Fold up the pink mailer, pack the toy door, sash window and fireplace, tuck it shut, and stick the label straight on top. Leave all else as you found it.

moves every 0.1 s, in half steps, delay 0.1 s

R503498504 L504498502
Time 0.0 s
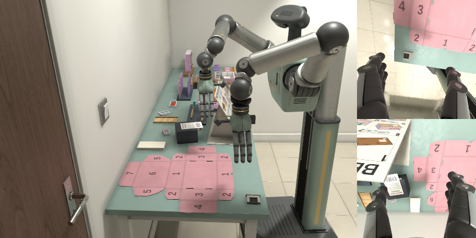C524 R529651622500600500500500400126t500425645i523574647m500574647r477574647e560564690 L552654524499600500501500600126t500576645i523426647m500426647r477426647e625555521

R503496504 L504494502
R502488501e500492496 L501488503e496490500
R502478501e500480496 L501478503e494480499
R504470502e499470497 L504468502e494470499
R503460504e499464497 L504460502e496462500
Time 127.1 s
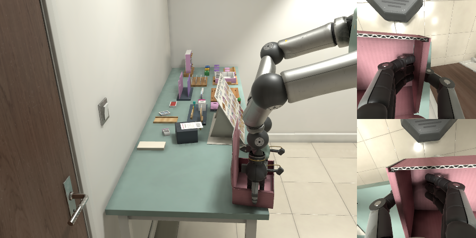C524 R579701554501600506477507403039t500469645i523527646m500526646r477525646e600586605 L564698506495598481476480405004t500512644i523490645m500490645r477490645e562578467

Lm500507498r500506499
L499512497
hold
Lm500508497r500508497
R503508508504498500500 L500510496508500497500
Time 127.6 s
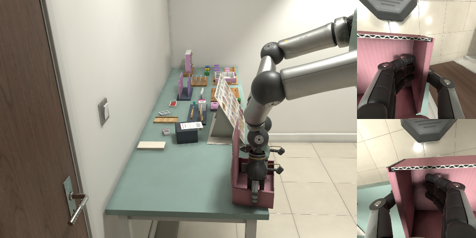C524 R579701554501600506477506403039t500470645i523527646m500527646r477526646e600586605 L565698506494597477476476406005t500512644i523490645m500490645r477490645e563578469

R498500508 L498504495521498495500
R496494509r500502500 L499500493530496493500
R494486504m500501500 L501496494532496494500
R497486501 L502496496522496495500
Li500509497
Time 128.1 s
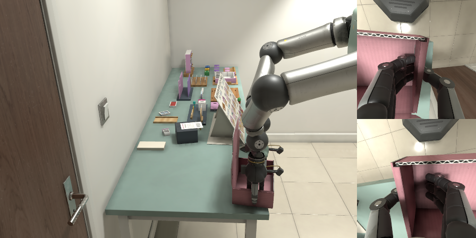C524 R578699555501600508478508403040t500470645i523528647m500528647r477528646e600584605 L564698505499600498477498403004t500511644i523489645m500489645r477489646e561577450

R504498502 L503498499503500499500
hold
hold
Rm500499500
Lt500483491i500510495m500510496r500510496 B503502497
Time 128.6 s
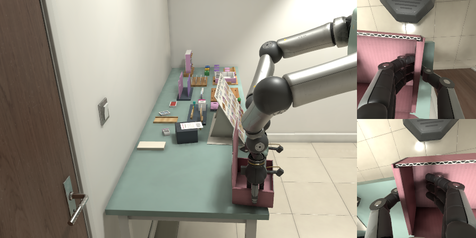C524 R578698555501600508478508403040t500470645i523528647m500528647r477528646e600584605 L564697505500600500478500403004t500511644i523489646m500489645r477489646e561576449

R503498499 L503498499 B511510486
B523521470
B533529457
B538533452
B537532454
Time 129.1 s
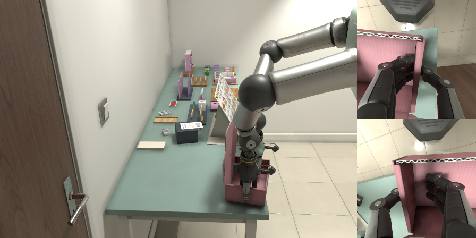C524 R569698559502600508467508406040t500470645i523528647m500528647r477528646e596584605 L549697511500600500466500406004t500511643i523489645m500489645r477489646e540576456

B530526462
B518515476
hold
hold
hold
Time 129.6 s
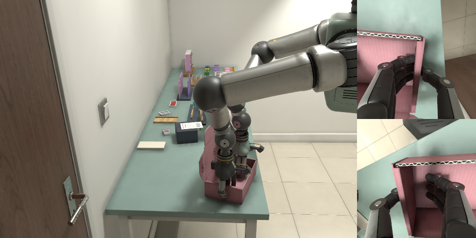C524 R563698562503600508460508409040t500470645i523528647m500528647r477528646e594584607 L539697515500600500459500409004t500511643i523489645m500489645r477489646e526576461

Lt500484492i500511496
hold
hold
hold
hold
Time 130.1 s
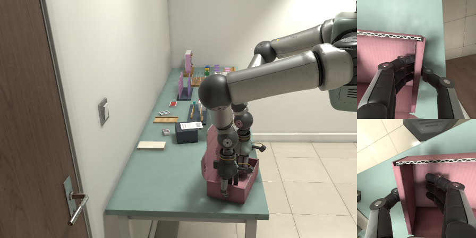C524 R563699562503600508460508409040t500470645i523528647m500528647r477528646e594584606 L539698515500600500459500409004t500511643i523489646m500489645r477489646e526576461

hold
hold
Rt500498500i500503500m500503500r500502501 Lt500490496i500506498m500506498r500507498
Rt500497500r500503501 Lt500498500i500501500m500501500r500501500
Ri500503500m500503500r500503500 Lt500501500i500499500m500499500r500499500
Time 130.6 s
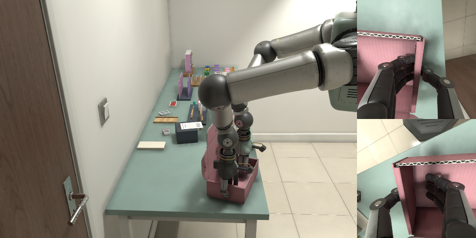C524 R563698562503600508460508409043t500469645i523529647m500529647r477529647e594584606 L540697515500600500459500409005t500512644i523489646m500488646r477488646e526576461

hold
Lt500500499i500499499m500499499r500499499
Lt500501499
Lt500504500i500496500m500496500r500496500
Lt500510500i500492500m500492500r500492500
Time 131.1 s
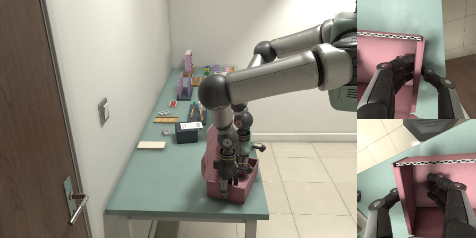C524 R563698562503600508460508409045t500468645i523531647m500531647r477531646e594584606 L540697515500600500459500409010t500514644i523486646m500486645r477486646e526576461

Lt500513501i500489501m500489501r500489501
Lt500514501i500487501m500487501r500488501
Lt500512501i500489501m500489501r500489501
hold
Li500496500r500496500
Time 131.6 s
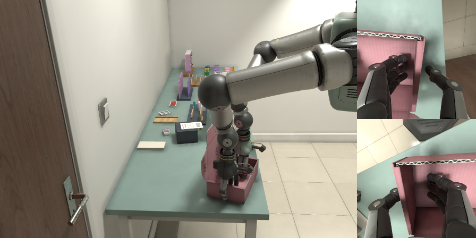C524 R563698562503600508460508409045t500468645i523531647m500531647r477531646e594584606 L540697515500600500459500409042t500530645i523471647m500471647r477471647e526576461

hold
hold
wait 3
R502492501495500502500 L503492499505500498500
R505478503480500508500 L505478503517502493500
R506466505469502514500 L508466506527502486500
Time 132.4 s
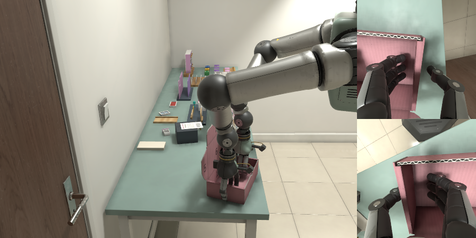C524 R563695562499600498459498409045t500468645i523531647m500531647r477531646e598583611 L540694516504600508459509409045t500532645i523469647m500470647r477469647e525575456

R508460506466502514500 L511460505532500485500
R508460506466502514500 L509460504532500485500
R505460507465502516500 L503462499532500485500
R505462507465500516500 L500464496532500485500
R505464507465500516500 L499466493534500486500e516494419
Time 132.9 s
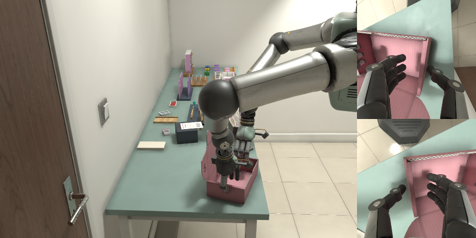C524 R564685563484593467461463415046t500468645i523531647m500531647r477531646e620579630 L541684517517591537462541417045t500532645i523469647m500469647r477469647e526573432

R504466504465500516500 L500468496532500485500
R504468502465500516500 L504470502532500485500
R499470497465500516500e556502519 L506476510532500485500
R495478487465500516500e538508510 L510484516532500485500
R493490479469500514500 L510492521529500487500
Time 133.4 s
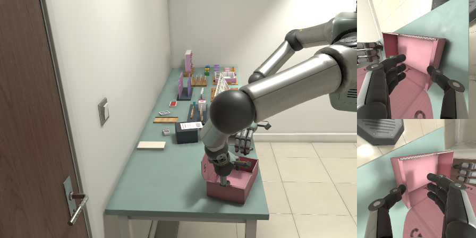C524 R564677562473577442468436430046t500467645i523531647m500531647r477531646e637579637 L542677519528575560469566432045t500532645i523469647m500469647r477469647e531575417

R494508481478500509500 L506510514520500492500
R495518488488500507500 L505522507
R500522496 L504524502503500499500
R504524497t500499500 L503522499
R504528500t500496500 L502524496
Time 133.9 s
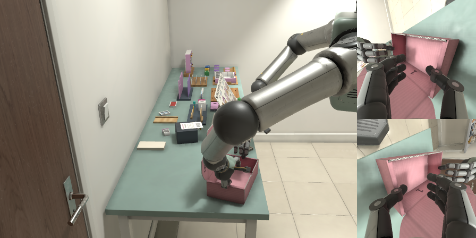C524 R562680559469568434473427438039t500474644i523531647m500531647r477531646e638584636 L543681521530568567471573438040t500527644i523469647m500469647r477469647e532580418

R504528500499500497500t500492501 L502526496t500507501
R504524500t500488502 Lt500511502
Rt500484504 Lt500514503
Rt500481504 Lt500517503
Rt500478505 Lt500520504
R504508497t500476505 L504508497t500522504
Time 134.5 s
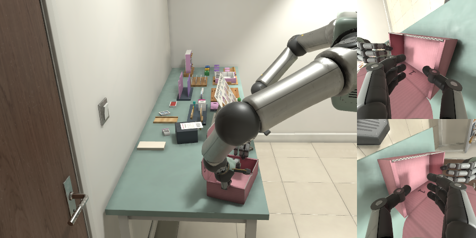C524 R562682559469568434472427438034t500479641i523531647m500531647r477531646e637585635 L543682521530569566470573438035t500522642i523469647m500469647r477469647e532581418

R504488497t500473505 L504488497t500523504
R506468505496502498500t500473503 L504474497498500499500t500523503
R513456524491508496500t500477501 L506468501496498504500t500520501e496476496
R520450541486514493500 L514472507490498511500
R527448558479520492500t500498500 L522484518482498518500t500505499
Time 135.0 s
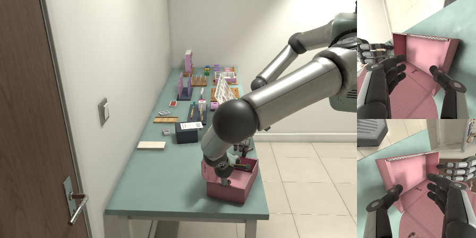C524 R563674562468566432468425442059t500454646i523531647m500531647r477531646e645580639 L543677522528571564470570436057t500544646i523469647m500469647r477469647e531576417

R528450570474524489500t500512499 L528496525475498523500t500491499
R528452574472526488500t500515499 L527500527473498527500t500487499
R524456570472524488500t500513499 L523504525473498527500t500488499
R515460563472524488500 L523506525474498525500
R504466551471520486500 L520516523480498522500e485498593
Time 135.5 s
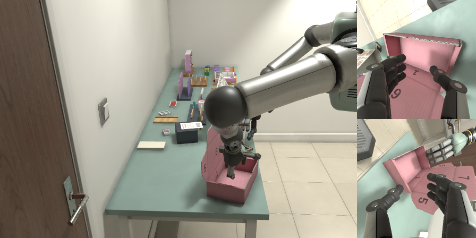C524 R570660582457551426448419473048t500465645i523531647m500531647r477531646e663574641 L550677529508589545458543421048t500535645i523469647m500469647r477469647e526574435

R490472538470518485500 L514540522485498517500t500498500
R478480527470516485500e485508499 L507566521491498509500
R471484522468514484500 L505582521t500499500
R469482518467514486500 L502576514499500502500
R471484517470514485500 L503554504
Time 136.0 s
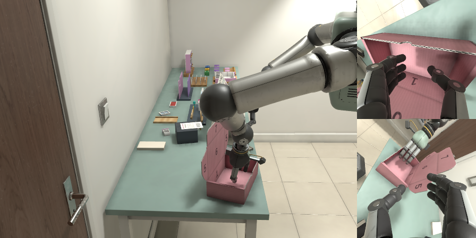C524 R564654591452535419435424506046t500467645i523531647m500531647r477531646e662577641 L552694535500593537456533417046t500533645i523469647m500469647r477469647e527584451

R472484520470514485500 L503532499
R472484520467516486500 L502524496
R472484520467516486500 L501520498
R471484519468514484500
R473488518473512487500 Lt500503502
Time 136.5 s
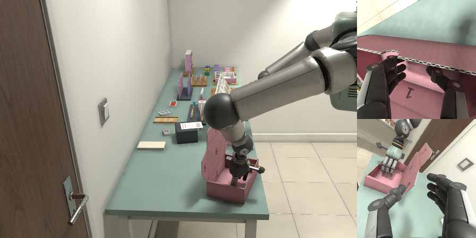C524 R557649596446519418428439533046t500467645i523531647m500531647r477531646e659584638 L552699535498593537455532417043t500530643i523469647m500469647r477469647e529587452

R485494508486506493500 Lt500504502
Lt500505503
R501498498 Lt500507503
hold
R494498486 L504514502t500508503
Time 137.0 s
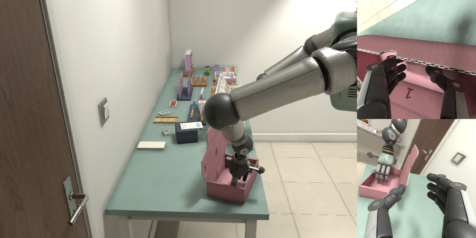C524 R554648598444514418427446541046t500467645i523531647m500531647r477531646e659586638 L552699535498593536455531416043t500530644i523469647m500469647r477469647e529587452

R476500450 Lt500508503
R464500424 Lt500509503
R464498424
R468498433e474510494 Lt500509503
R472500435
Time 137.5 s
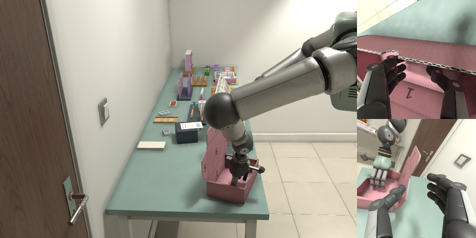C524 R547648583444514418427446541046t500467645i523531647m500531647r477531646e654590636 L552699535498593536455531416043t500530644i523469647m500469647r477469647e529587453

R474498440501500503500 Lt500510503
R479500452504498506500
R484500465510498512500 Lt500511503
R490502484516496521500 Lt500511502
R497502496521494530500
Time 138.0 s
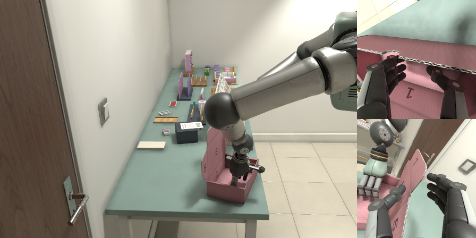C524 R541648570444514418430439537046t500467645i523531647m500531647r477531646e648592634 L552699535498593536455531416044t500531645i523469647m500469647r477469647e529587453

R501500503522494531500 Lt500511502
R503500504522496531500 Lt500511502
R504500500522496531500 Lt500511502
R508500497521494530500 Lt500511502
R508498497522494533500
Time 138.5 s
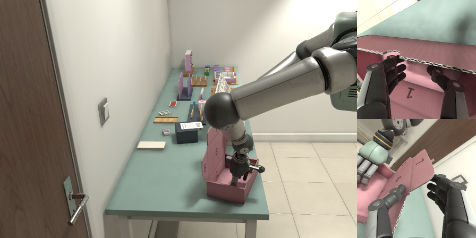C524 R542649571444514418453413517046t500467645i523532647m500531647r477531646e649591635 L552699536498593536455531416045t500532645i523469647m500469647r477469647e529587453

R508500497522494531500e496488504 Lt500511502
R510502498522494531500 Lt500512502
R509504500522494531500
R509506500523494534500i500497499
R509508500523494534500 Lt500511502
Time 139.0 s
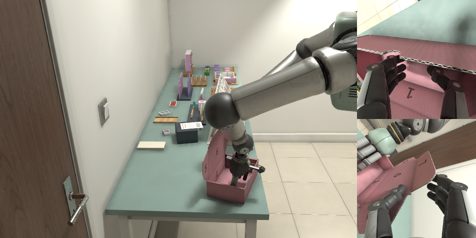C524 R545649569445513418481402497045t500468645i523533647m500531647r477531646e649589636 L552699536498593536455532416045t500532645i523469647m500469647r477469647e529587453

R508512502524496532500i500496499
R508516502526496533500i500496500
R508522502526496533500i500495500
R508530502522496529500t500496500
R506536501515496519500t500494500
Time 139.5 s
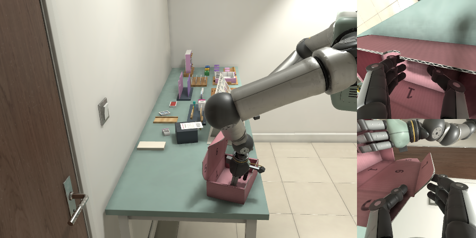C524 R547652569444513418507402479041t500472644i523534647m500531647r477531646e648590636 L552699536498593536455532416045t500532645i523469647m500469647r477469647e529587453

R502538501509498509500t500493501i500493499 Lt500510502
R500538500504500504500t500493501i500491499
R500532500t500494501i500490498
R500522500t500494501i500489498
R499512502503500499500
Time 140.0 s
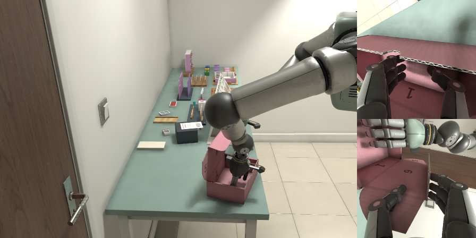C524 R548659569444513418515405475047t500469644i523534647m500534647r477533647e647593634 L552699536498593536455532416045t500532645i523469647m500469647r477469647e529587453

R499510502t500494501i500490498m500496500r500497500
Ri500490498r500496500 Lt500509502
Rt500493500m500495499
Rt500493501m500495499r500495500
Rm500495499r500494500
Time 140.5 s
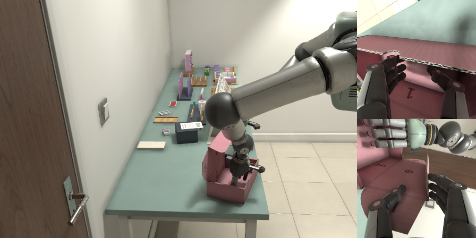C524 R548659569444513418516405474048t500468645i523531647m500533647r477534647e647593634 L552699536498593536455532416045t500532645i523469647m500469647r477469647e529587453

Rm500495499
Rr500494500
Rm500494500
Rr500493499
Rm500494499 Lt500509502
Rr500493499
Ri500494499r500493499
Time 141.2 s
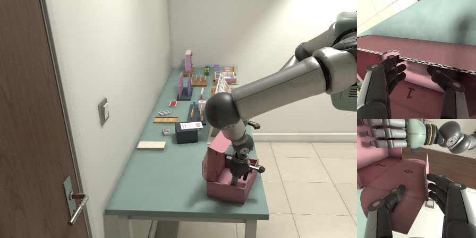C524 R548659569444513418516405474047t500467645i523529646m500532647r477533647e647593634 L552699536498593536455532416045t500532644i523469647m500469647r477469647e529587453

Rr500492499
hold
Ri500495499
Rt500495500
Rt500496500i500496499r500491498
Rm500494499
R499502502500500496500t500494501i500499500m500496499r500493499 Lt500508502
R496482503497502492500m500497499e500484509
R496466503493502488500t500494501i500500499r500494499 Le502506496
R495462502487504480500t500497500m500499500r500499500
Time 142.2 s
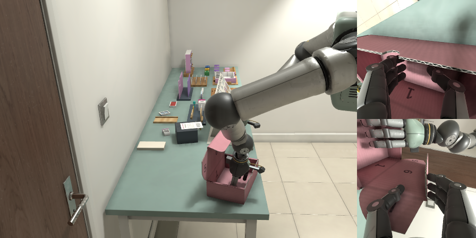C524 R547655569444514418510403477050t500461646i523531646m500529646r477527646e647590635 L552699535498593536455531416044t500531644i523469647m500469647r477469647e528587453

R495472502485504477500t500500499i500500499m500503501r500505501
R493480501482504473500t500503499m500504501r500506501
R493486501479506470500t500504499i500500501 Lt500509503
R493488501478506469500t500504500i500502501
R498490513480504472500 Lt500510503
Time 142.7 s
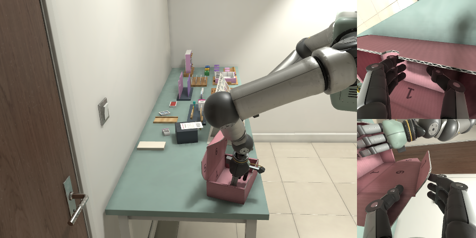C524 R546650570444514418487401492051t500463645i523531646m500532647r477532647e649589636 L552699535498593536455531416044t500531644i523469647m500469647r477469647e528586453

R513492538484504479500r500501500
R526496560489502486500
R534500571 Lt500510502
R534504562504498504500 Lt500510502
R528510534513496520500 Lt500510502
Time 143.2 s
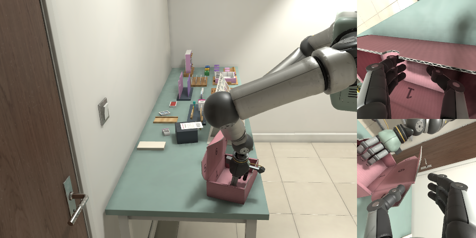C524 R551649583444514418473404502049t500465645i523532647m500533647r477533647e656586638 L552699535498593536455531416044t500531645i523469647m500469647r477469647e528586453

R519512507517492529500
R517516497521490530500
R516514499522492531500
R518514500521492530500e495496502
R518514500521492530500e490496502
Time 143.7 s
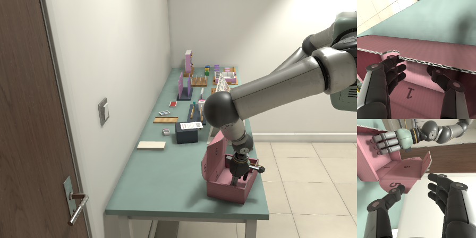C524 R557653586446514417500401484049t500465645i523532647m500533647r477533647e656585638 L552699535498593536455531416044t500531644i523469647m500469647r477469647e528586453

R516514499521492530500
R518514500521492530500
R518516500521492530500
R518514500521492530500
R518514500521490530500
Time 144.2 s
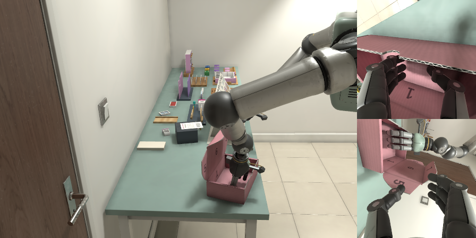C524 R562657586448515416529411466049t500465645i523532647m500533647r477533647e656585638 L552699535498593536455531416044t500532644i523469647m500469647r477469647e528586453

R518514500521490530500
R516514499519492529500
R516514499521492530500
R518514500520492532500
R518514500520492532500
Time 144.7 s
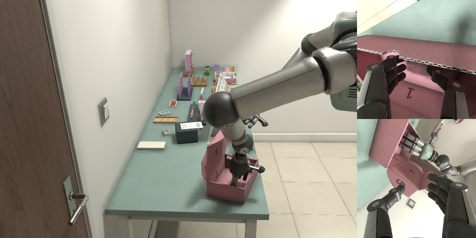C524 R567661586450516415556431454049t500465645i523532647m500533647r477533647e655584638 L552699535498593536455531416044t500532644i523469647m500469647r477469647e528586453

R518516500521492530500
R513512500517492524500
R507506499509496513500
R501500498
hold
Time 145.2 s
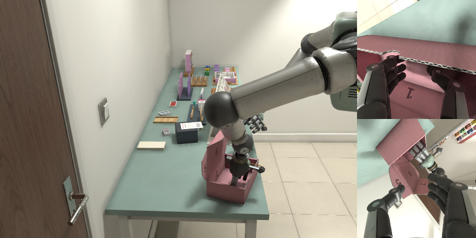C524 R570664587452517414571451450049t500465645i523532647m500533647r477533647e655584638 L552699535498593536455531416044t500532644i523469647m500469647r477469647e528586453

hold
hold
hold
R498500499
R496500498
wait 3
R474504494t500501500m500499500r500499500 L501514498
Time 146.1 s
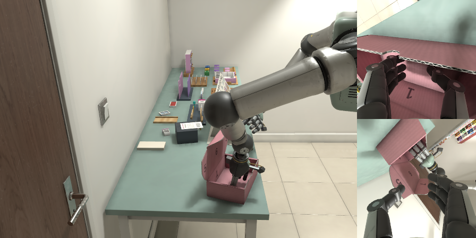C524 R570664587452517414571451450049t500465645i523532647m500533647r477533647e655584638 L552699535498593536455531416044t500532644i523469647m500469647r477469647e528586453

R449508490t500504500i500498500m500498500r500498500 L501512498t500510503
R436508489t500501500i500499500m500499500
R441510489501498498500t500503500i500498500m500498500r500498500
R454508484t500500499i500499500m500499500r500499500
R473506478t500499500 Lt500509502
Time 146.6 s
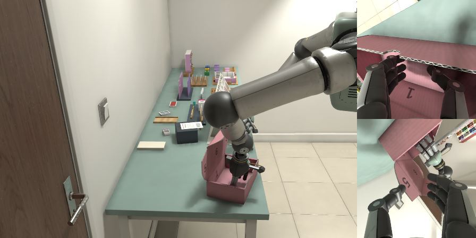C524 R557666585452518414571451450045t500468645i523531647m500531647r477531647e644590635 L552699536498593536455532416045t500532645i523469647m500469647r477469647e528586453

R506504461500504500500t500499500e498502499
R533500447500510500500t500499501e521490508
R541498435500514500500 Lt500506501
R531498428499518502500
R514500427498520499500 Lt500505501
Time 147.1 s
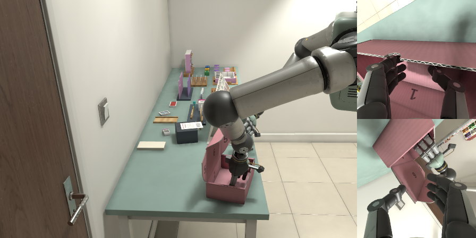C524 R561667573443518420566452442045t500468645i523531647m500531647r477531647e650589636 L551698536498593536455531416047t500534645i523469647m500469647r477469647e528586453

R498500428498522499500t500499501 L507516495504500496500t500505501
R481498435500522500500 Lt500505501
R469500440500522500500 Lt500505502
R459500453500520500500 L508514497t500505502
R452500467500518500500
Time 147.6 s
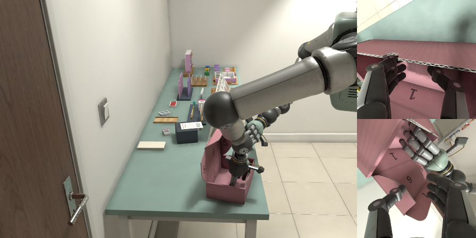C524 R556667558429518432553451431046t500467645i523531647m500531647r477531647e650596633 L551699536498593537455532417046t500533645i523469647m500469647r477469647e528586453

R456498485500512500500t500499500 Lt500505502
R464500496500506500500
R466500501500504500500 Lt500504502
R470500503500504500500e477504493
R481498502 Lt500504501
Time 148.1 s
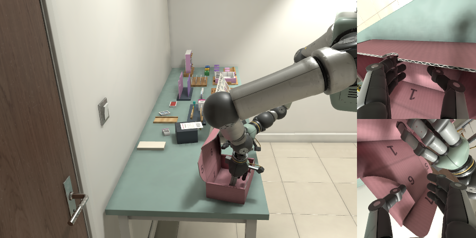C524 R545667555423518439547451427045t500468645i523531647m500531647r477531647e644599630 L551699535498593537455532417045t500532645i523469647m500469647r477469647e528586453

hold
Rt500498500
hold
hold
Rt500498500
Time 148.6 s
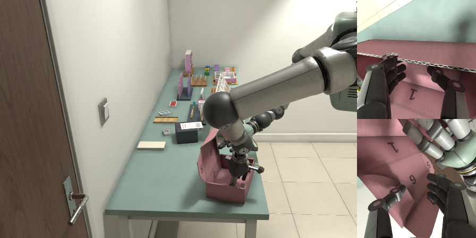C524 R544667556423518439546451426045t500467645i523531647m500531647r477531647e643599630 L551699535498593537455532417045t500532645i523469647m500469647r477469647e528586453

hold
hold
Lt500504502
Rt500498500
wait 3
Rt500498501
R500500500
hold
hold
R528500498499496502500
R555500493499492502500
